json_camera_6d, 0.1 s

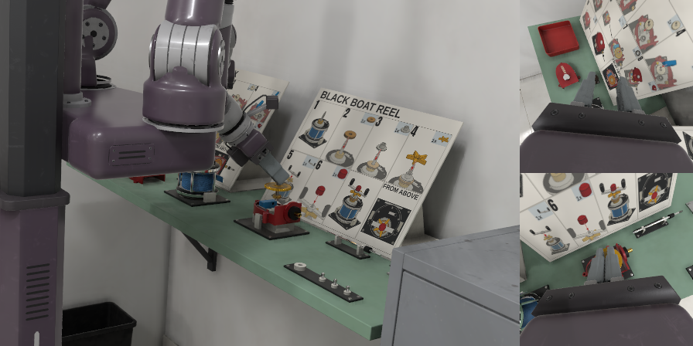R 40 5 1635, 62 66 43, 35 25 -90, 6. L -120 -174 1887, -14 51 85, 99 6 13, 40. Base. Camera 511, 8 -97 -24
{"right": {"position": [0.040, 0.005, 1.635], "rotation": [0.703, -0.707, 0.077, 0.353, 0.253, -0.901], "gripper": 0.006}, "left": {"position": [-0.120, -0.174, 1.887], "rotation": [-0.017, -0.857, 0.515, 0.990, 0.060, 0.131], "gripper": 0.040}, "base": [0.000, 0.000, 0.000]}

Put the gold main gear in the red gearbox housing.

{"right": {"position": [0.038, 0.023, 1.640], "rotation": [0.703, -0.707, 0.080, 0.359, 0.255, -0.898], "gripper": 0.000}, "left": {"position": [-0.120, -0.174, 1.887], "rotation": [-0.017, -0.857, 0.515, 0.990, 0.060, 0.131], "gripper": 0.040}, "base": [0.000, 0.000, 0.000]}
